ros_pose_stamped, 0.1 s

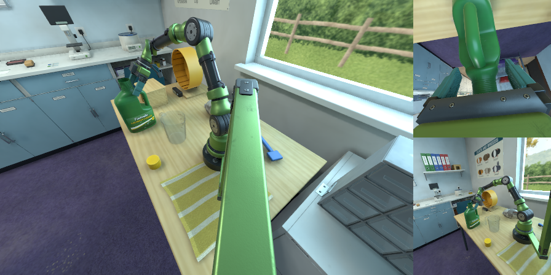R 475 -172 230, 44 50 -75, -75 66 0, 94. Camera -6 420 549, 12 -70 -71, -99 -17 0
pose: {position: {x: 0.4748, y: -0.1722, z: 0.2298}, orientation: {x: -0.383, y: 0.852, z: 0.146, w: 0.326}}
gripper: {position: 0.0940}

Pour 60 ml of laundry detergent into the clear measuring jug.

pose: {position: {x: 0.4819, y: -0.1632, z: 0.2042}, orientation: {x: -0.379, y: 0.841, z: 0.155, w: 0.353}}
